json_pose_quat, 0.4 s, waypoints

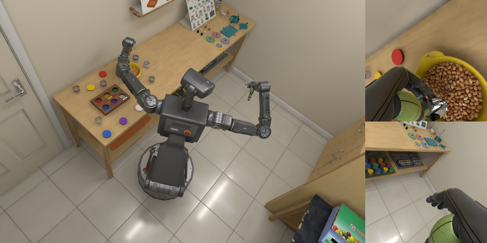R 345 -430 296, 0 0 -100, 100 0 0, 96, tips 15 -12 123, 21 106 124, 4 106 125, -13 107 122, -28 104 102. L 482 501 87, -34 -47 -82, 2 -87 49, 0, tips 15 -42 124, 26 -52 124, 5 -52 126, -10 -43 56, -22 -42 51. Base. Camera -856 83 1551, 55 -6 -83, 17 -97 18
{"right": {"position": [0.345, -0.430, 0.296], "rotation": [0.001, -0.707, -0.707, 0.000], "gripper": 0.096, "thumb": [0.015, -0.012, 0.123], "index": [0.021, 0.106, 0.124], "middle": [0.004, 0.106, 0.125], "ring": [-0.013, 0.107, 0.122], "little": [-0.028, 0.104, 0.102]}, "left": {"position": [0.482, 0.501, 0.087], "rotation": [0.251, 0.952, -0.035, -0.170], "gripper": 0.000, "thumb": [0.015, -0.042, 0.124], "index": [0.026, -0.052, 0.124], "middle": [0.005, -0.052, 0.126], "ring": [-0.010, -0.043, 0.056], "little": [-0.022, -0.042, 0.051]}, "base": [0.000, 0.000, 0.000]}

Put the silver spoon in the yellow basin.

{"right": {"position": [0.344, -0.430, 0.296], "rotation": [0.000, -0.707, -0.707, 0.000]}, "left": {"position": [0.486, 0.498, 0.087], "rotation": [0.250, 0.953, -0.037, -0.168], "thumb": [0.018, -0.071, 0.109], "index": [0.020, -0.038, 0.118], "middle": [0.005, -0.036, 0.116], "ring": [-0.010, -0.042, 0.056], "little": [-0.021, -0.041, 0.051]}}
